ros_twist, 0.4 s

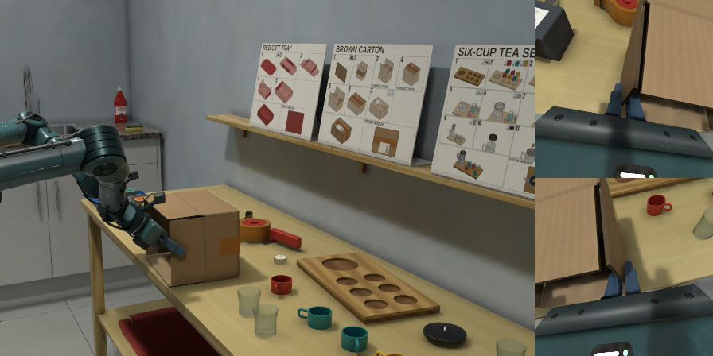R 570 -7 101, 77 3 -64, 4 -100 0, 7. L 561 253 98, 76 5 -64, 5 -100 -1, 9. Base. Camera 191 -1470 616, 38 90 -21, 92 -39 1

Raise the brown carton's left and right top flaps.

right_twist: {linear: {x: 0.000, y: 0.000, z: 0.000}, angular: {x: 0.00, y: 0.00, z: 0.00}}
right_gripper: {position: 0.004}
left_twist: {linear: {x: 0.000, y: 0.001, z: 0.001}, angular: {x: 0.00, y: 0.00, z: 0.00}}
left_gripper: {position: 0.001}
cmd_vel: {linear: {x: 0.000, y: 0.000}, angular: {z: 0.000}}
